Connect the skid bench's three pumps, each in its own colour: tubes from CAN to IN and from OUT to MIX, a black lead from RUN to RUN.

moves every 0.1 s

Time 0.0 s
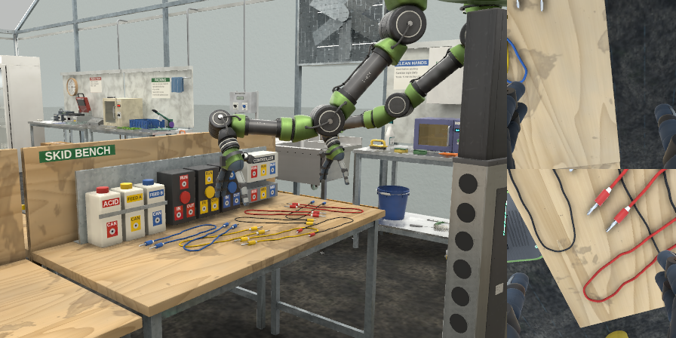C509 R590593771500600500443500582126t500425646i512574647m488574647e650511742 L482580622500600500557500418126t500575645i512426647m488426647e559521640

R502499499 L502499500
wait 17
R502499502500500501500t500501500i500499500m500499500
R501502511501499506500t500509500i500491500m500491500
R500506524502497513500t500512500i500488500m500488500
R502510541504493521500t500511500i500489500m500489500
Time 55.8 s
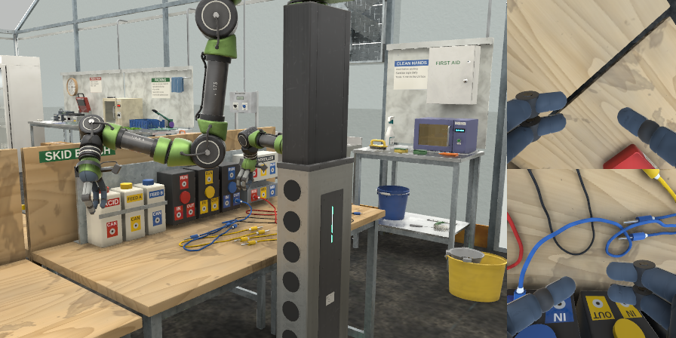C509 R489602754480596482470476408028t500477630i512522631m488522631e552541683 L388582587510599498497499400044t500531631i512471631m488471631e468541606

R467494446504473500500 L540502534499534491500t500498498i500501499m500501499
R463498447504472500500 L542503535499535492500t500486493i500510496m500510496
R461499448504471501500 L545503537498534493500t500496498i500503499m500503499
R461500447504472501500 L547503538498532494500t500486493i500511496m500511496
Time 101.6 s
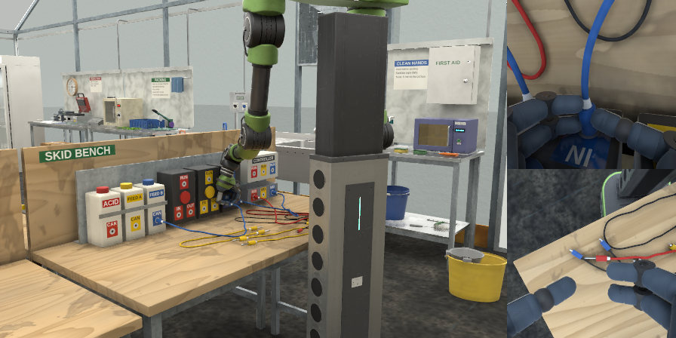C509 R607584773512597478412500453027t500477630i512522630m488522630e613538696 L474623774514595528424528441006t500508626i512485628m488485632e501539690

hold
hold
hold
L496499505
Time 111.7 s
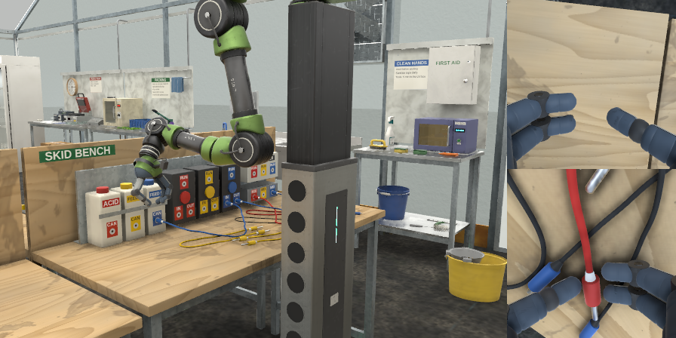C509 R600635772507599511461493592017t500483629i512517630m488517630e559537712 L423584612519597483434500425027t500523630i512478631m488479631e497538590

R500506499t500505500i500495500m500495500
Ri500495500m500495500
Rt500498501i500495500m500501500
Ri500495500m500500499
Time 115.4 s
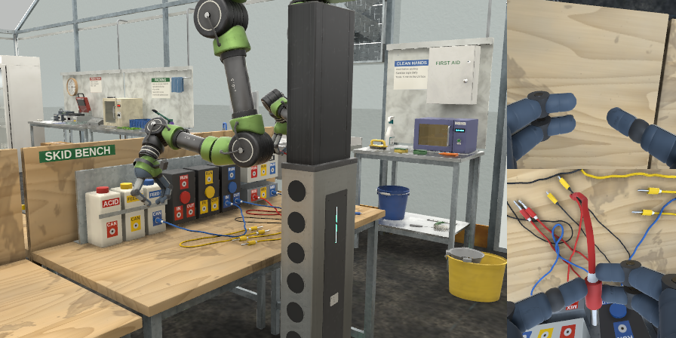C509 R527563744494600507428500431007t500488626i512511631m488514631e564537663 L423584612519597483434500425027t500523630i512478631m488479631e497538590

R450509469501482501500
R452515468501490502500
R452518468501496502500
R452519469501499502500
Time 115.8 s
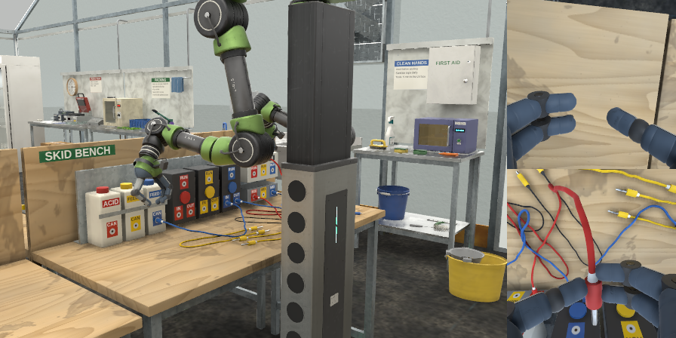C509 R510568733492599508438501422007t500489626i512511631m488514631e573537670 L423584612519597483434500425027t500523630i512478631m488479631e497538590

R452521469501501502500
R453524471500501503500
R453528474
R455534479
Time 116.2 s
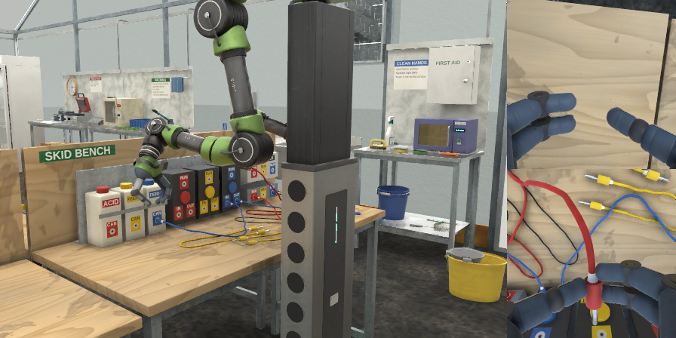C509 R493576723490599509437501422007t500489626i512511631m488514631e569539680 L423584612519597483434500425027t500523630i512478631m488479631e497538590

R458539484500500502500
R461542488
R462544491
R463545493
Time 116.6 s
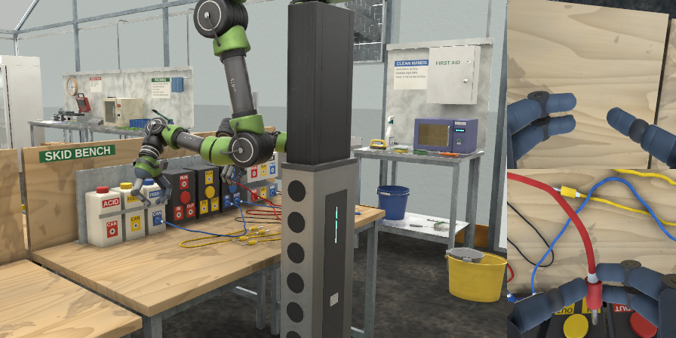C509 R478592719489599509437500422007t500489626i512511631m488514631e559541684 L423584612519597483434500425027t500523630i512478631m488479631e497538590

R463546494
R464546494499501500500
R463546496
R463545500499500500500
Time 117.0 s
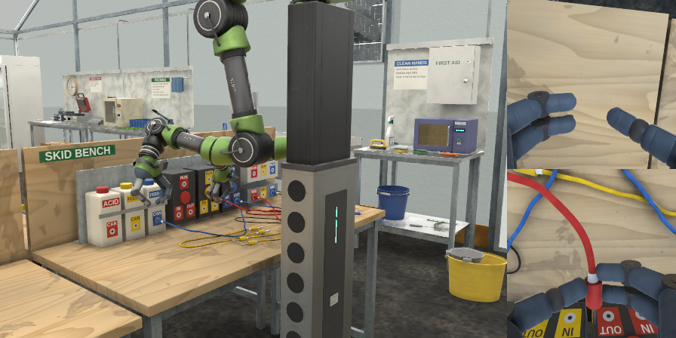C509 R465609718490599509437500422007t500489626i512511631m488514631e546541687 L423585612519597483434500425027t500523630i512478631m488479631e497538590

R463542506
R466536512499500499500
R471530515
R479521515499500499500
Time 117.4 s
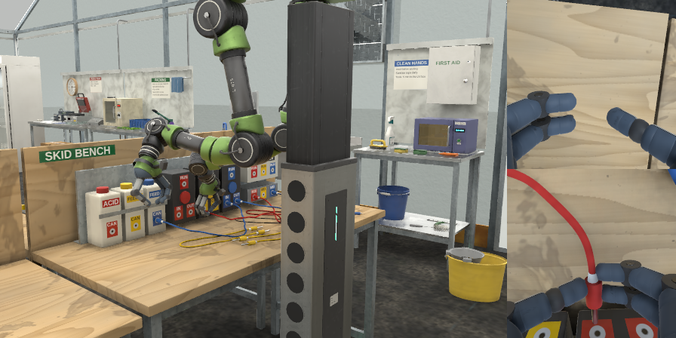C509 R452622722491599508437500422007t500489626i512511631m488514631e529539690 L423585612519597483434500425027t500523630i512478631m488479631e497538590

R486514512499500499500
R493507507
hold
hold
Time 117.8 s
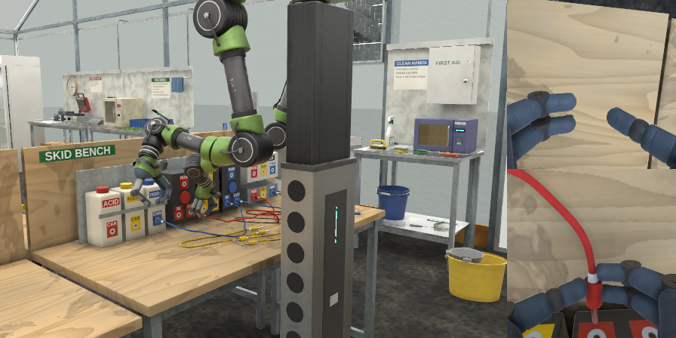C509 R450624724492599507437500422007t500489626i512511631m488514631e522538692 L423585612519597483434500425027t500523630i512478631m488479631e498538590

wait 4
R502500500
hold
hold
R501499500
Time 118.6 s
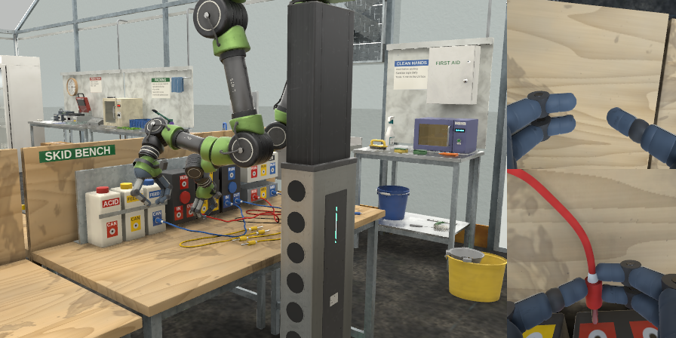C509 R450624724492599507437500422007t500489626i512511631m488514631e523538692 L423585612519597483434500425027t500523630i512478631m488479631e497538590

hold
hold
R498499502497500503500
R495498504493500506500
R493498507489500509500
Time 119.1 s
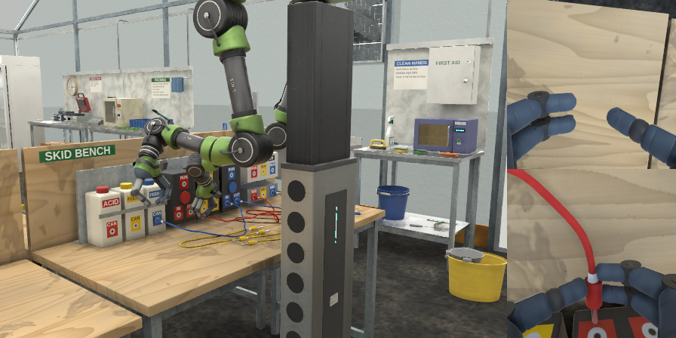C509 R449624725487599502437493422007t500489626i512511631m488514631e523538692 L423585612519597483434500425027t500523630i512478631m488479631e497538590

R491498508488500511500
R490498509491500508500
R489498509495500505500
R490499508
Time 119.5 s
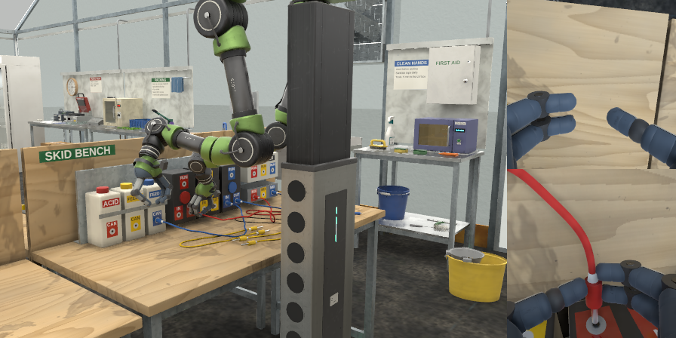C509 R445624728479597492438480424007t500489626i512511631m488514631e524538694 L423584612519597483434500425027t500523630i512478631m488479631e497538590

R492499507
R496499504
R498499502
hold
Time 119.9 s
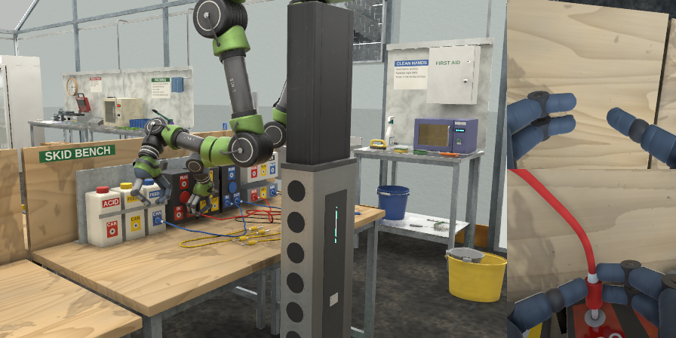C509 R443624730479597492438480424007t500489626i512511631m488514631e521537695 L423585612519597483434500425027t500523630i512478631m488479631e498538590

hold
hold
R497499503
R493498506
R489498509
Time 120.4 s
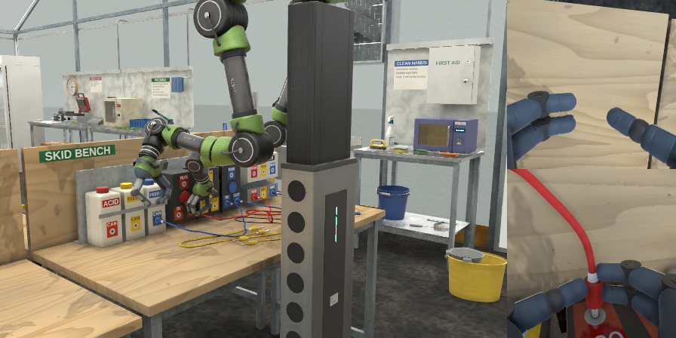C509 R442624730479597491438480424007t500489626i512511631m488514631e520537696 L423584612519597483434500425027t500523630i512478631m488479631e498538590

R487498511
R487498512
R486497512
R484497513
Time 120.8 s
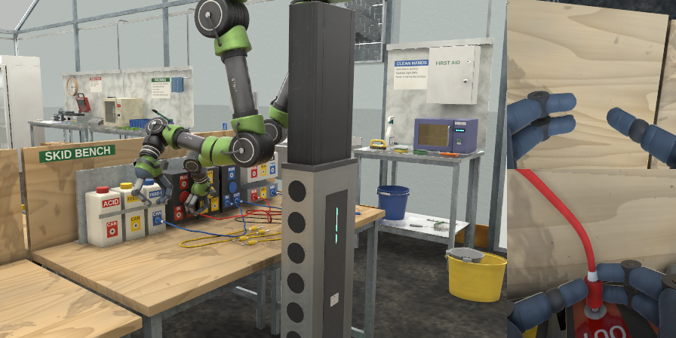C509 R440624732480598491439480424007t500489625i512512631m488514631e517535697 L424584611519597483434500425027t500523630i512478631m488479631e497538590

R482497514
R483497514
R488498510
hold
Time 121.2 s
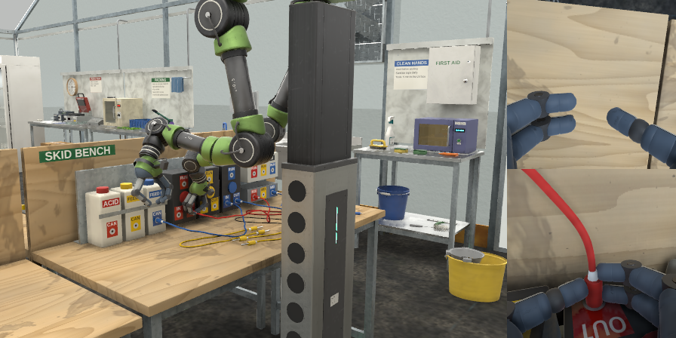C509 R438624733479597492439480423007t500489625i512512631m488514631e514534698 L424584611519597483434500425027t500523630i512478631m488479631e497538590

hold
hold
hold
R496498504
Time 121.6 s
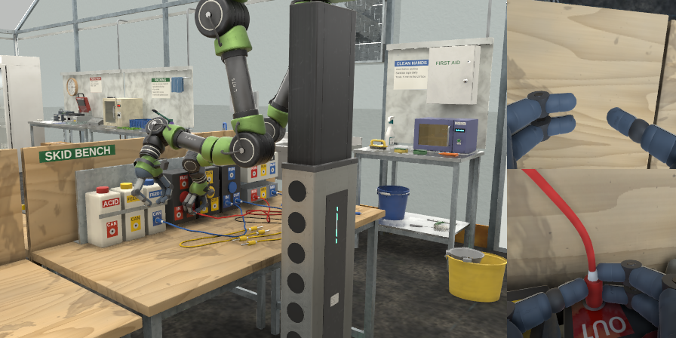C509 R438624733479597492439480423007t500489625i512512631m488514631e514534699 L424584611519597483434500425027t500523630i512478631m488479631e497538590

R502499499
R503499498
R503499498
hold
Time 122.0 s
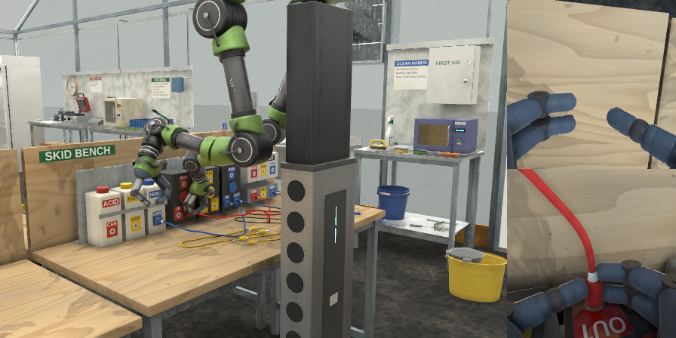C509 R439624733478597492439480424007t500489625i512512631m488514631e517535698 L422585612520596483434500425027t500523630i512478631m488479631e497538590

hold
hold
hold
R501499500500500500500
